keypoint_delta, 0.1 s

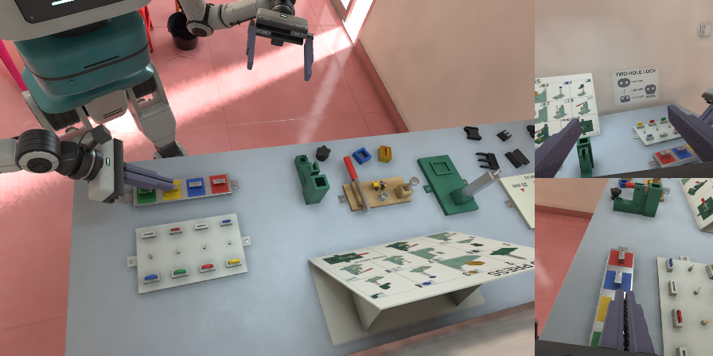R -133 686 361, 72 67 17, 23 0 -97, 3. L 109 513 598, -3 7 -100, -100 -7 3, 128. Base. Camera 1538, 13 86 50, 99 -15 0

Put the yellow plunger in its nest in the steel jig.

R503509512502500497500500505 L500500500 B500500500
